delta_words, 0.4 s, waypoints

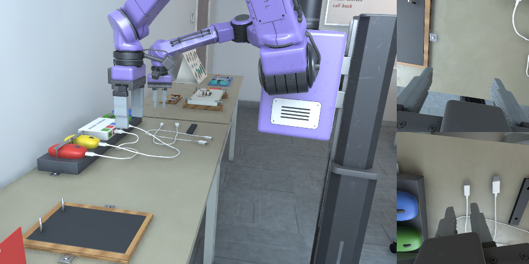R -142 324 1362, 0 100 -1, 99 0 11, 25. L -151 221 790, 0 100 0, 17 0 99, 92. Base. Camera 413, 1 30 95, 100 -4 0

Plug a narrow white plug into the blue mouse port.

R right 9 down 7 away 20 cw 8 L right 0
